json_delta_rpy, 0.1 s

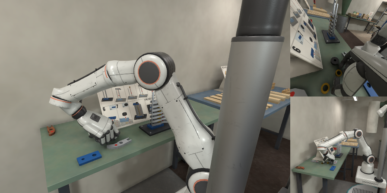R 536 162 2, 28 -16 -95, -63 -77 -6, 23, tips 24 36 154, 24 97 156, 9 62 105, -14 57 94, -30 55 85. Base. Camera -156 380 451, 79 -53 -30, -55 -84 2

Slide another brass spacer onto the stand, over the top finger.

{"arm": {"position": {"x": -0.8, "y": -0.3, "z": -2.7}}}
